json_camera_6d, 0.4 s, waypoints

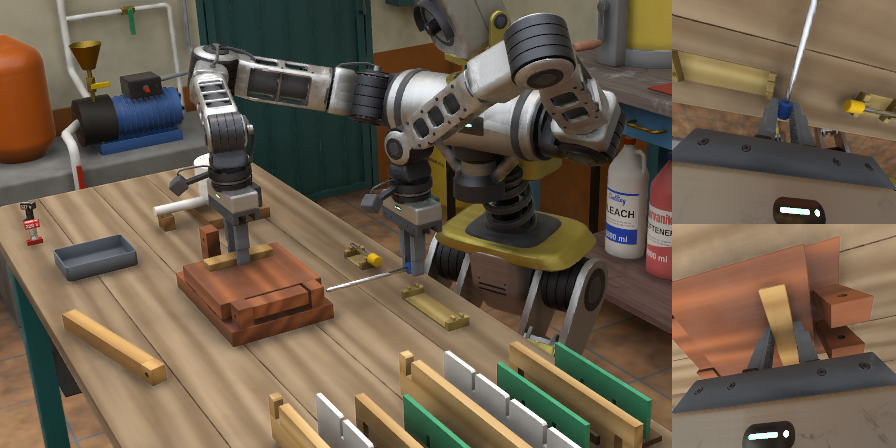R -161 49 1672, 6 93 37, -46 -31 84, 28. L 126 68 1652, 6 93 37, -45 -31 84, 17. Base. Camera 1572, -6 -93 -37
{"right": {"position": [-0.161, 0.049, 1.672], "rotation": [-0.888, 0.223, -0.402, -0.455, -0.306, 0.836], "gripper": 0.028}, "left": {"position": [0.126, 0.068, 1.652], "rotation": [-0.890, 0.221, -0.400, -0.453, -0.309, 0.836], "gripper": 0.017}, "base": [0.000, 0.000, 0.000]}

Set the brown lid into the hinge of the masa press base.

{"right": {"position": [-0.160, 0.052, 1.673], "rotation": [-0.888, 0.224, -0.402, -0.456, -0.306, 0.836], "gripper": 0.045}, "left": {"position": [0.127, 0.067, 1.652], "rotation": [-0.890, 0.219, -0.400, -0.453, -0.309, 0.836], "gripper": 0.000}, "base": [0.000, 0.000, 0.000]}
